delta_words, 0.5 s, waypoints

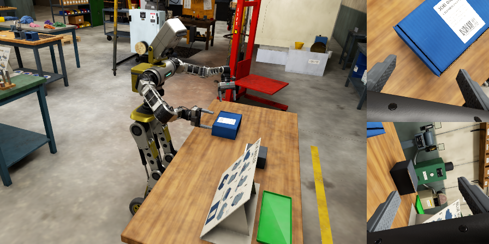R 197 732 1416, 91 0 -41, 0 -100 0, 90. L 343 723 1728, 13 88 -46, -96 0 -27, 94. Base. Camera 887, 2 47 88, 100 -4 0

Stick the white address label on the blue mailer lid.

R right 0 tipaway 0 L right 19 up 16 away 58 tipaway 0 open 16
